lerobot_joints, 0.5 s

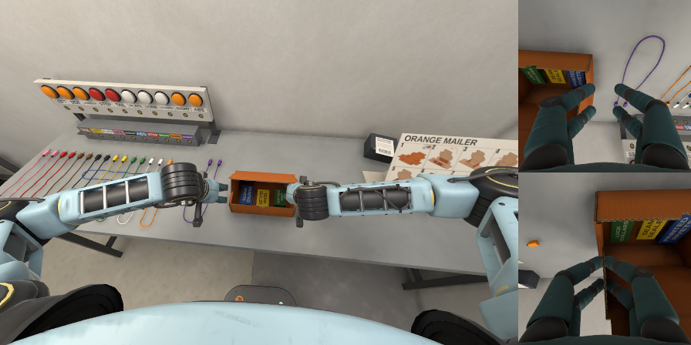R joints 78 40 -107 127 28 -79 11, 449 -100 135, 61 0 -79, 2 100 2, 0, tips 18 -7 131, 19 5 131, -19 7 130, -19 -6 130. L joints 47 58 -67 138 -138 89 165, 399 170 163, 40 0 -91, -3 100 -2, 25, tips 19 21 131, 19 -20 131, -19 -21 131, -19 20 131. Torso joints 823. Base. Head 4 53. Camera 127 5 655, 60 4 -80, 6 -100 0
{"right_j1.pos": 77.6, "right_j2.pos": 40.4, "right_j3.pos": -107.4, "right_j4.pos": 126.7, "right_j5.pos": 27.8, "right_j6.pos": -79.2, "right_j7.pos": 11.1, "right_grip.pos": 0, "right_thumb_x.pos": 18.5, "right_thumb_y.pos": -7.2, "right_thumb_z.pos": 130.8, "right_index_x.pos": 18.6, "right_index_y.pos": 5.3, "right_index_z.pos": 131.4, "right_middle_x.pos": -18.6, "right_middle_y.pos": 7.0, "right_middle_z.pos": 130.4, "right_ring_x.pos": -18.6, "right_ring_y.pos": -5.8, "right_ring_z.pos": 130.4, "left_j1.pos": 47.1, "left_j2.pos": 58.3, "left_j3.pos": -67.1, "left_j4.pos": 138.3, "left_j5.pos": -138.1, "left_j6.pos": 88.9, "left_j7.pos": 165.0, "left_grip.pos": 22, "left_thumb_x.pos": 18.6, "left_thumb_y.pos": 20.7, "left_thumb_z.pos": 130.7, "left_index_x.pos": 18.6, "left_index_y.pos": -20.4, "left_index_z.pos": 130.8, "left_middle_x.pos": -18.6, "left_middle_y.pos": -20.7, "left_middle_z.pos": 131.0, "left_ring_x.pos": -18.6, "left_ring_y.pos": 20.2, "left_ring_z.pos": 130.8, "t1.pos": 822.7, "forward.pos": 0.0, "left.pos": 0.0, "turn_left.pos": 0.0, "pan.pos": 3.6, "tilt.pos": 52.9}

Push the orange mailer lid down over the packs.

{"right_j1.pos": 77.5, "right_j2.pos": 40.5, "right_j3.pos": -107.4, "right_j4.pos": 126.7, "right_j5.pos": 27.5, "right_j6.pos": -79.1, "right_j7.pos": 11.3, "right_grip.pos": 0, "right_thumb_x.pos": 18.5, "right_thumb_y.pos": 12.8, "right_thumb_z.pos": 119.8, "right_index_x.pos": 18.6, "right_index_y.pos": -25.5, "right_index_z.pos": 109.8, "right_middle_x.pos": -18.6, "right_middle_y.pos": -22.4, "right_middle_z.pos": 110.5, "right_ring_x.pos": -18.6, "right_ring_y.pos": 20.3, "right_ring_z.pos": 113.3, "left_j1.pos": 59.3, "left_j2.pos": 48.0, "left_j3.pos": -60.4, "left_j4.pos": 105.5, "left_j5.pos": -114.9, "left_j6.pos": 94.5, "left_j7.pos": 139.7, "left_grip.pos": 22, "left_thumb_x.pos": 18.6, "left_thumb_y.pos": 20.9, "left_thumb_z.pos": 130.8, "left_index_x.pos": 18.6, "left_index_y.pos": -19.9, "left_index_z.pos": 130.6, "left_middle_x.pos": -18.6, "left_middle_y.pos": -20.7, "left_middle_z.pos": 130.9, "left_ring_x.pos": -18.6, "left_ring_y.pos": 20.5, "left_ring_z.pos": 130.9, "t1.pos": 822.6, "forward.pos": 0.0, "left.pos": 0.0, "turn_left.pos": 0.0, "pan.pos": 3.7, "tilt.pos": 52.9}
